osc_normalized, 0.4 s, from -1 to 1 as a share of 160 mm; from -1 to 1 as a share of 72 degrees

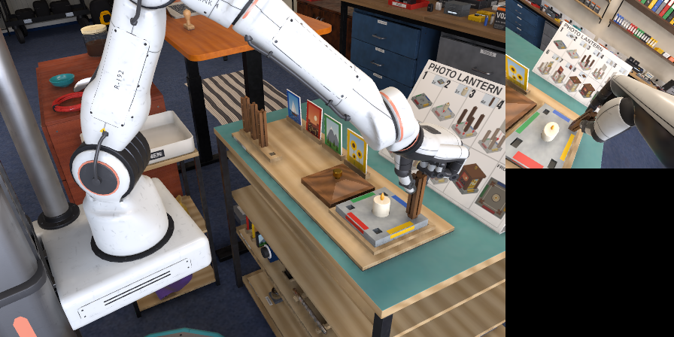R 618 -256 148, 19 11 -98, 98 -3 18, 6, tips 23 47 176, 22 84 178, 10 64 89, -14 61 80, -31 59 72. Base. Camera -48 -730 688, 41 74 -54, 85 -53 -7

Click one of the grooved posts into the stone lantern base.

[0.093, 0.070, -0.033, -0.068, 0.087, -0.001, 1.00, -0.008, 0.001, 0.004, 0.006, -0.007, 0.000, 0.000, 0.000, 0.000, 0.000, 0.000, 0.000, 0.000, 0.000, 0.000, 0.000, 0.000, 0.000]
